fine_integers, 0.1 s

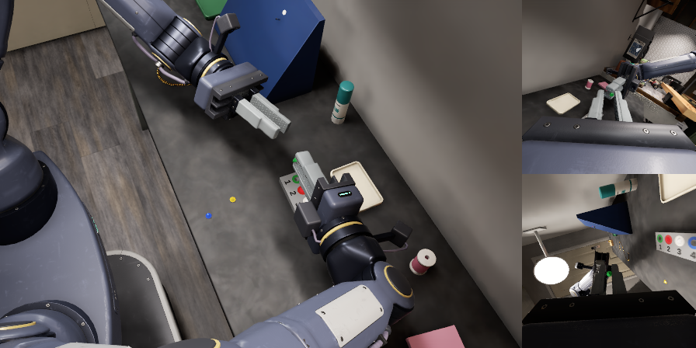R 504 -78 134, 9 98 -16, -17 -14 -97, 9. L 491 -11 150, 37 -93 -3, -86 -35 37, 17. Camera 276 -380 721, 24 46 -86, 91 -41 4
50377,-7765,13352,-17186,2186,473,880,49075,-1139,15037,16010,-6948,11913,1732

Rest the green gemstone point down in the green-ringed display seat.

50468,-6467,14003,-15607,2979,1084,642,49076,-1512,15305,14913,-5894,12457,1732
